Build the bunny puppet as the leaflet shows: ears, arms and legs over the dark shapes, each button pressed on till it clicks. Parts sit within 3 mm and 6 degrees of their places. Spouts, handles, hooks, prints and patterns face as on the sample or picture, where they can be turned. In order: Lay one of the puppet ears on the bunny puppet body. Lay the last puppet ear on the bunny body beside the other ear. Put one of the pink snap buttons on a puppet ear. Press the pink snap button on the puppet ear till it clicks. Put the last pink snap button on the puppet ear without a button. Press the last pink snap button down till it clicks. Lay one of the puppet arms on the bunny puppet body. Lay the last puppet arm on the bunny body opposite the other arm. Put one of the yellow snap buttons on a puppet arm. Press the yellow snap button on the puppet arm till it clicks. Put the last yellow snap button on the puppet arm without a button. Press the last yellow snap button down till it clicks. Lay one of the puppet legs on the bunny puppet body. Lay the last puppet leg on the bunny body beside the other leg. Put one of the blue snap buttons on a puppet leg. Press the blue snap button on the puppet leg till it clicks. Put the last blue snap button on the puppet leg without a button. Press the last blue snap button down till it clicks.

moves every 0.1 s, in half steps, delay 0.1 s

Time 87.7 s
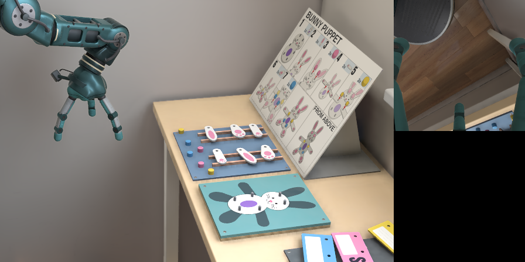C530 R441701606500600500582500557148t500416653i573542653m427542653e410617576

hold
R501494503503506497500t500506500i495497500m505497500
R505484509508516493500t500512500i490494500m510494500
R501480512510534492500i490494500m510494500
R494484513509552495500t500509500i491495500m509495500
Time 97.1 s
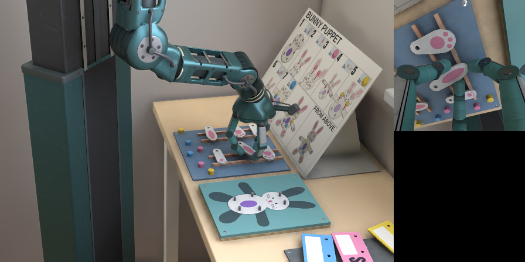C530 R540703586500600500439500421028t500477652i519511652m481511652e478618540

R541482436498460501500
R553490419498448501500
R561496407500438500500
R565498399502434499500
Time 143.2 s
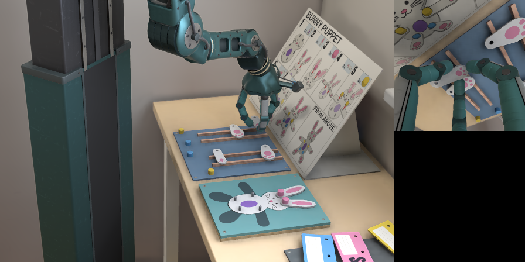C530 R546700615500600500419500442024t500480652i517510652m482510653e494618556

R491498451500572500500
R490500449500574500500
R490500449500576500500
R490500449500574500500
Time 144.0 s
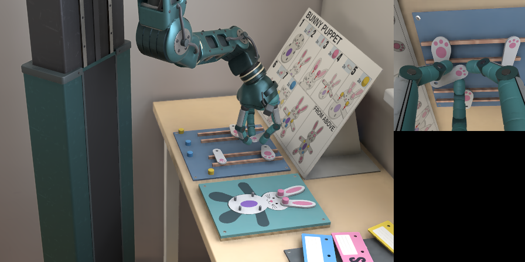C530 R542699594500600501407500538024t500480652i517510652m482510653e490619550

R491500451498574501500
R490500449500574500500i498499500m504496498
R490500449500574500500
R489500448498574501500
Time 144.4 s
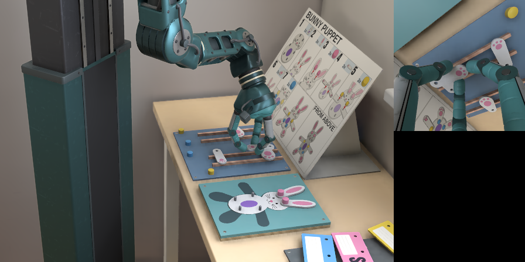C530 R540699584500600501439500580024t500480652i518510652m482510653e490619549

R490500449498574501500
R490500449498572501500
R490502449500574500500
R490506449500574500500
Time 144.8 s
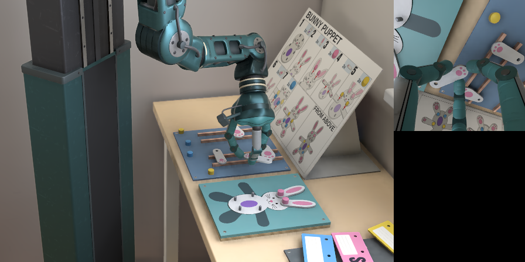C530 R538699573500600500488500599024t500480652i518510652m482510653e490619549

R490510449500574500500
R491512451498568501500
R492510455498564501500
R494506467500548500500
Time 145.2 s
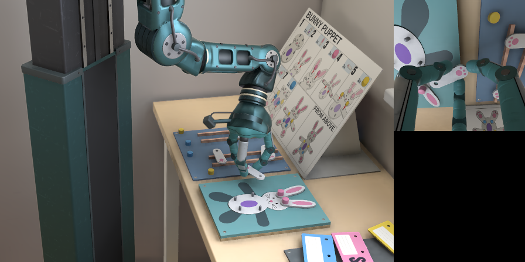C530 R536701563500600500539500592024t500480652i518510652m482510653e490619547

R494504477500534500500
R497502487500518500500
hold
hold
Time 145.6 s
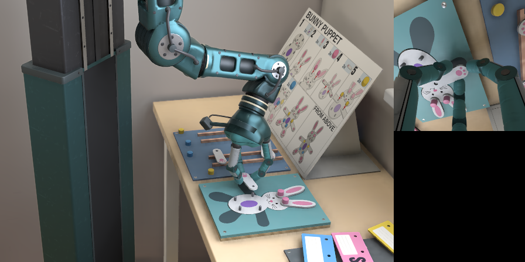C530 R535702557500600500562500579024t500480652i518510652m482510653e489619547

R501500502
hold
R501506502500498500500m504496498
R500512500500496500500m504496498
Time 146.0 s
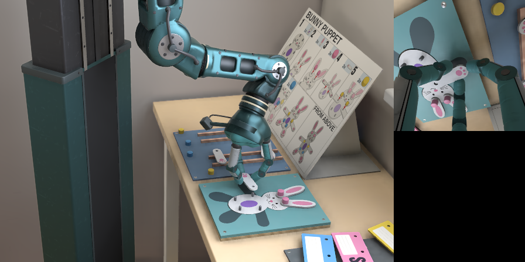C530 R535702557500600500562500579024t500480652i518510652m482510653e489619547

R500516500m504496498
R500516500m504496498
R500512500m504496498
R500508500m504496498
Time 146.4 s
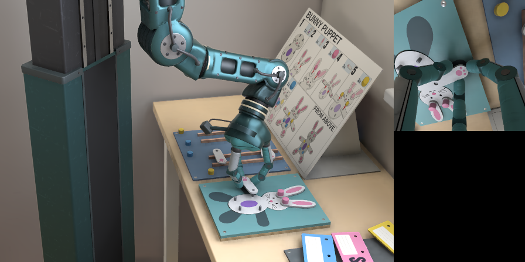C530 R535705558500600500561500580024t500480652i518510652m482510652e491619548

R500504500m504496498
Rm504496498
Rm504496498
Rm504496498
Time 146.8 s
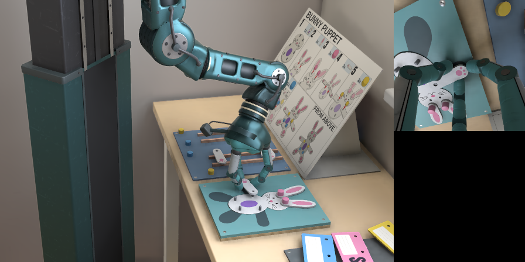C530 R535706558500600500561500580024t500480652i518510652m482510652e491619548

Rt500503499i498499499m503497499
Rt500501500i499500500m501499500
Rt500499500i501500500m499500500
Rt500499500i501501500m499501500
Rt500498500i502501500m498501500
Rt500497500i503501500m498501500
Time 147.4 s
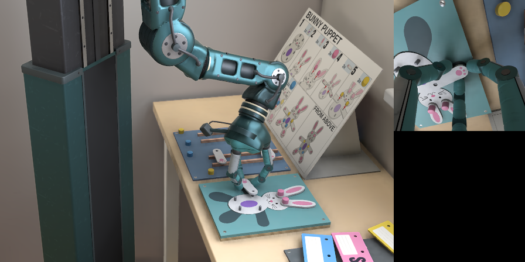C530 R535706558500600500561500580026t500479653i518511652m481511653e491619548

Ri502501500m498501500
Rm498501500
Rm498501500
R500494500t500499500
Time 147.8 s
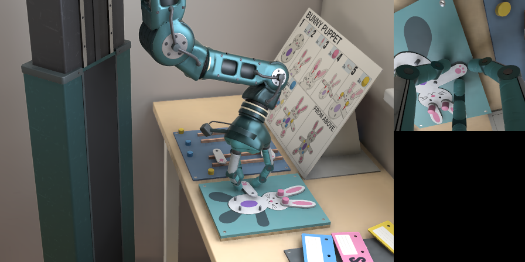C530 R535706558500600500561500580030t500476652i521512652m480512652e491619548

R500486500
R499478498
R499478498
R500484500
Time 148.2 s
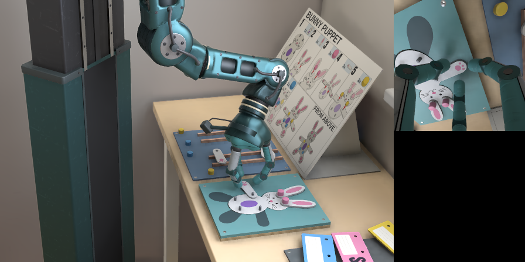C530 R535703558500600500560500580032t500475653i521512652m479512653e490619547

hold
hold
hold
R495494509500490500500t500501500m501500500
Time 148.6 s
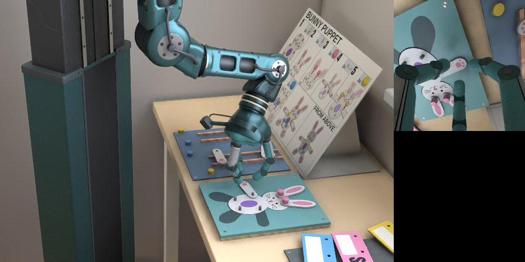C530 R535701557500600500561500580032t500475652i521512652m479512653e489619547

R489488522500478500500
R480488542500458500500
R472494558500442500500
R467498568500434500500
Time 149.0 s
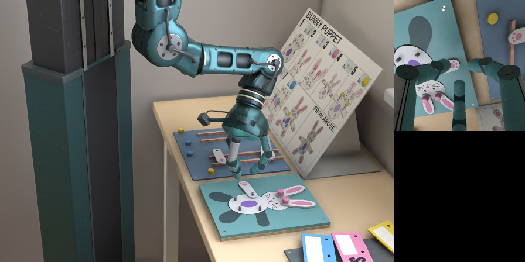C530 R533700562500600500548500588031t500476652i521512652m479512653e487619546

R468504569500434500500
R468512569500432500500
R470518565501436502500
R476516550501450502500
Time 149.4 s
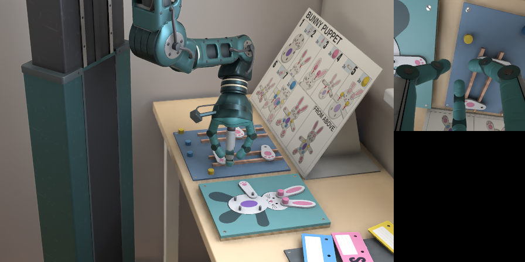C530 R526700576501600499502501600031t500476652i521512652m479512653e487619546

R485512533501468502500
R493506516500484500500
hold
hold
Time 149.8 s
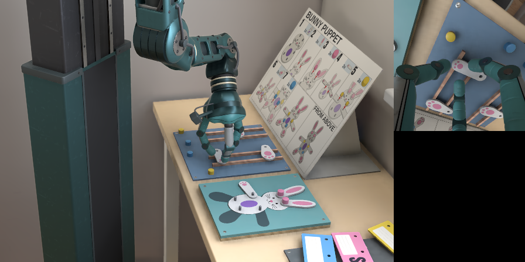C530 R523703584500600499476501597031t500476652i521512652m479512653e489619548

hold
R500508500
R500518500501500502500
R500520500
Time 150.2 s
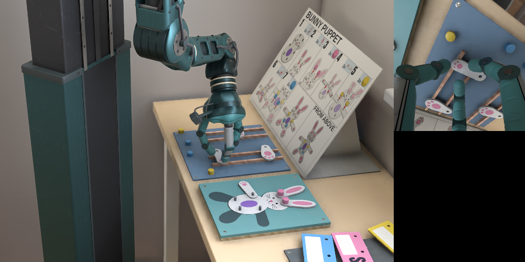C530 R523704584500600499476501597031t500476652i521512652m479512653e489619548

R500518500
R500512500
R500508500
R500504500
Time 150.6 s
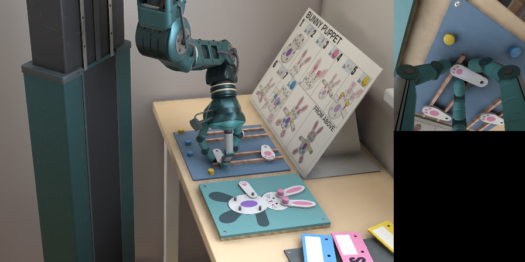C530 R523707584500600500476500597031t500476652i521512652m479512653e489619550

hold
hold
Rt500503500i498499500m503499500
Rt500505500i496498500m504497500
Rt500505500
